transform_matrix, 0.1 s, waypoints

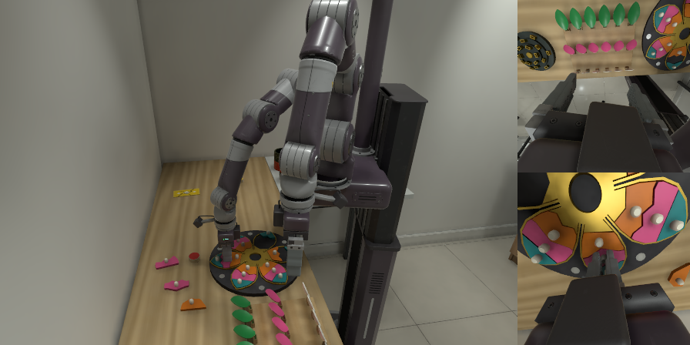R 352 138 836, -1 0 -100, -19 98 0, 12. L 141 408 1097, 0 0 -100, 0 -100 0, 94. Base. Camera 161 970 1574, 9 -89 -45, -99 -10 0
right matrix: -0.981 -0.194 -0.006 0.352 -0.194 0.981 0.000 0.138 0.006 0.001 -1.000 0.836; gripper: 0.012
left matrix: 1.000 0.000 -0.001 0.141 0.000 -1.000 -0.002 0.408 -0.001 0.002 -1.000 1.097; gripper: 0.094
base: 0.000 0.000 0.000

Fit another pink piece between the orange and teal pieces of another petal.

right matrix: -0.981 -0.194 -0.005 0.352 -0.194 0.981 0.000 0.137 0.005 0.001 -1.000 0.835; gripper: 0.008
left matrix: 1.000 0.000 -0.001 0.142 0.000 -1.000 -0.001 0.408 -0.001 0.001 -1.000 1.097
base: 0.000 0.000 -0.001
